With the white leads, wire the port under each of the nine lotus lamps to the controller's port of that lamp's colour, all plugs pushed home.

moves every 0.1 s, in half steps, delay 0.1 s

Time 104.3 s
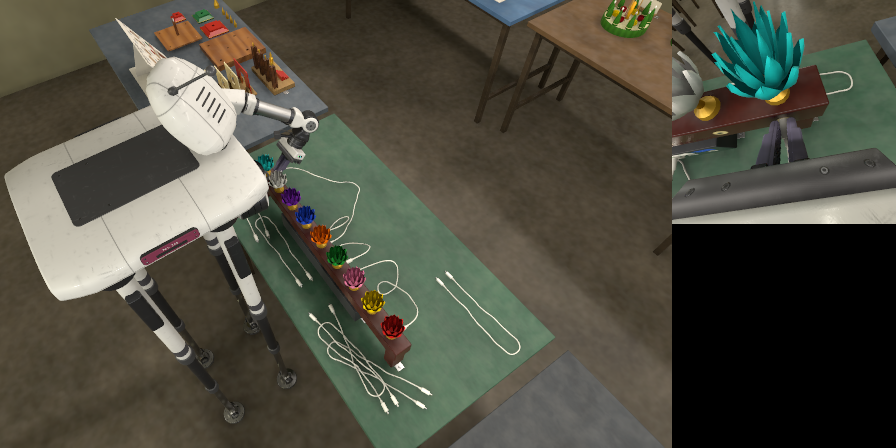C555 R430832538444573461444500583010e386746540

R508498507
R507498508
hold
hold
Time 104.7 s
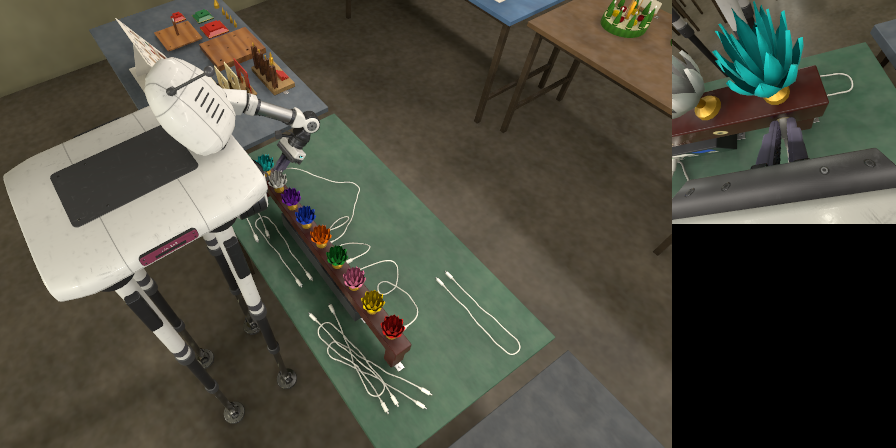C555 R430833538443571460443501582010e388747541

R502500501500500500500
hold
R502500501
hold
R500500500500500500500
hold
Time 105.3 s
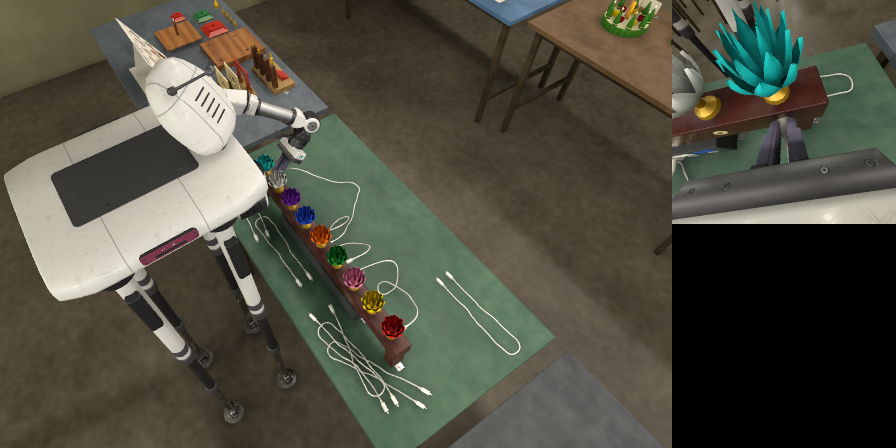C555 R430833538442571460444501583010e388747541

hold
hold
R500500500500500500518
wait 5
R502498501
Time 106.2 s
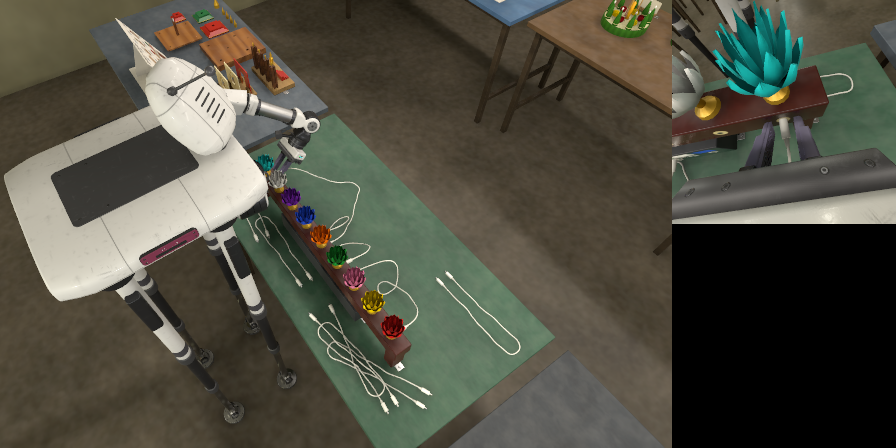C555 R430833538442571460444501583028e388747541

R510494506501500498500
R522492510503498495500
R534490505502492492500
R545492498501484489500
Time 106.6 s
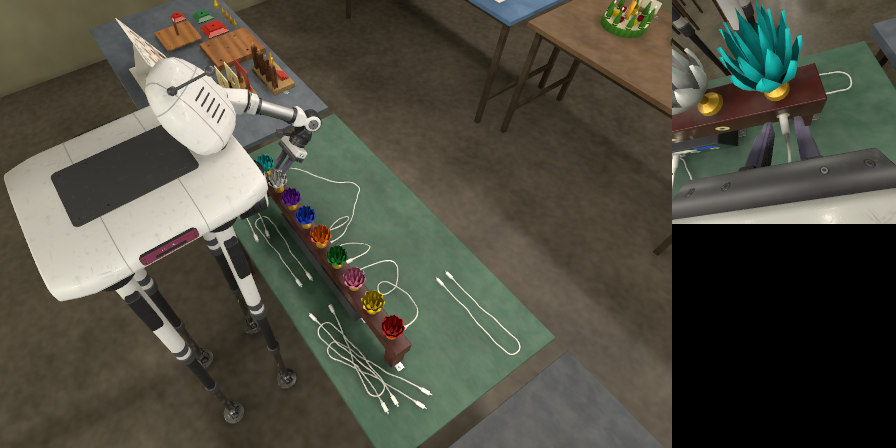C555 R432832539444572460443501582028e389747541

R558498491501478482500
R565498486500474479500
R569486491498474476500
R568468501495478476500
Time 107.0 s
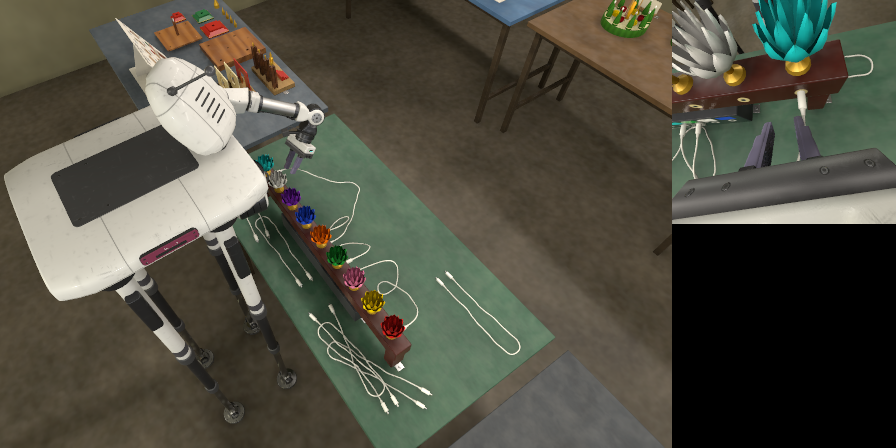C555 R444830538459578454432507573028e389749542

R555442517491490479500
R544426527490500481500e507486499
R541434521491498479500e504488497
R542452507493492480500e497498498
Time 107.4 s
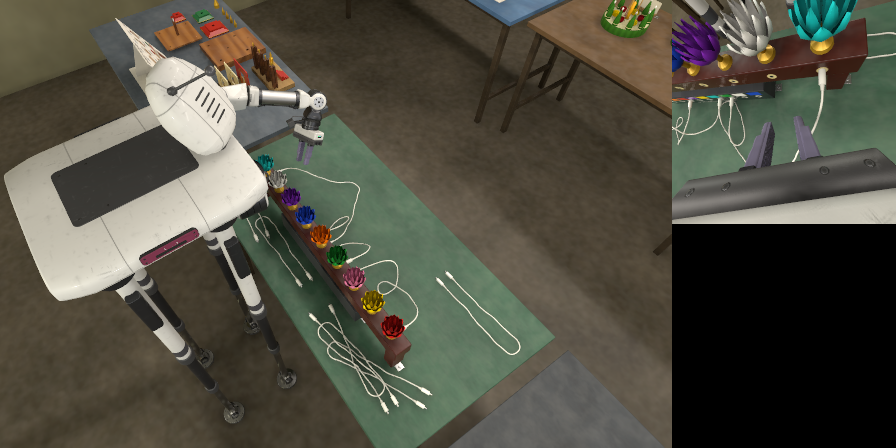C555 R456819541476581447428522566028e389748542

R537462503494494483500
R530464503495498488500
R518472501
R508480498
